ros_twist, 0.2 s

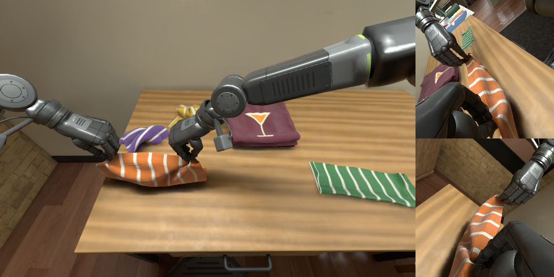R 393 61 976, 0 1 -100, 1 100 1, 0, tips 16 34 123, 20 47 124, 3 43 124, -13 47 121, -28 50 110. L 394 288 976, 0 0 -100, 1 100 0, 0, tips 16 -42 123, 21 -56 124, 4 -52 124, -13 -51 122, -27 -53 110. Base. Head 0 46. Camera 121 2 1373, 65 0 -76, 0 -100 0

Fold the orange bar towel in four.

right_twist: {linear: {x: -0.079, y: 0.000, z: -0.072}, angular: {x: 0.00, y: 0.02, z: 0.00}}
right_gripper: {position: 0.000}
right_thumb: {thumb_x: 0.000, thumb_y: 0.000, thumb_z: 0.000}
right_index: {index_x: 0.000, index_y: 0.000, index_z: 0.000}
right_middle: {middle_x: 0.000, middle_y: 0.000, middle_z: 0.000}
right_ring: {ring_x: 0.000, ring_y: 0.000, ring_z: 0.000}
right_little: {little_x: 0.000, little_y: 0.000, little_z: 0.000}
left_twist: {linear: {x: -0.077, y: -0.001, z: -0.071}, angular: {x: 0.00, y: 0.00, z: 0.00}}
left_gripper: {position: 0.000}
left_thumb: {thumb_x: 0.000, thumb_y: 0.000, thumb_z: 0.000}
left_index: {index_x: 0.000, index_y: 0.000, index_z: 0.000}
left_middle: {middle_x: 0.000, middle_y: 0.000, middle_z: 0.000}
left_ring: {ring_x: 0.000, ring_y: 0.000, ring_z: 0.000}
left_little: {little_x: 0.000, little_y: 0.000, little_z: 0.000}
cmd_vel: {linear: {x: 0.000, y: 0.000}, angular: {z: 0.00}}
head: {pan: 0.00, tilt: 0.00}
